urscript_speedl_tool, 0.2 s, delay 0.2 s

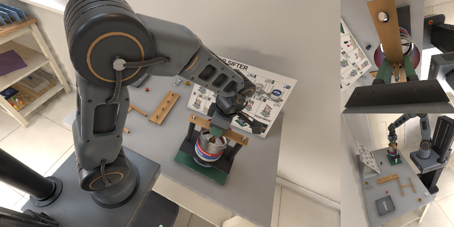R 186 494 335, 0 100 -1, -47 0 -88, 31. Base. Camera 741, 4 78 62, 100 -5 0

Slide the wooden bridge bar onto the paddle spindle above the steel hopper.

speedl(in_tool([0.000, -0.001, 0.002, 0.00, 0.00, 0.00]), a=5)
rq_move(254)
set_base([0.000, 0.000, 0.00])
